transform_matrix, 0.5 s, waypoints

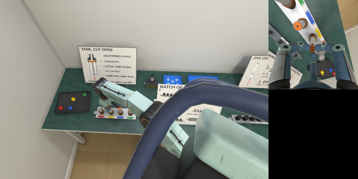R 396 512 108, 0 -1 -100, -46 89 0, 14, tips 0 -17 133, 11 6 134, -13 8 132. Base. Camera -27 312 996, 54 3 -84, 4 -100 -2
matrix: -0.887 -0.463 -0.004 0.396 -0.463 0.887 -0.005 0.512 0.006 -0.002 -1.000 0.108; gripper: 0.014; thumb: 0.000 -0.017 0.133; index: 0.011 0.006 0.134; middle: -0.013 0.008 0.132
base: 0.000 0.000 0.000

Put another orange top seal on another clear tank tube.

matrix: -0.887 -0.463 -0.005 0.396 -0.463 0.887 -0.005 0.512 0.007 -0.003 -1.000 0.096; gripper: 0.000; thumb: 0.000 -0.014 0.131; index: 0.008 0.004 0.131; middle: -0.010 0.006 0.129
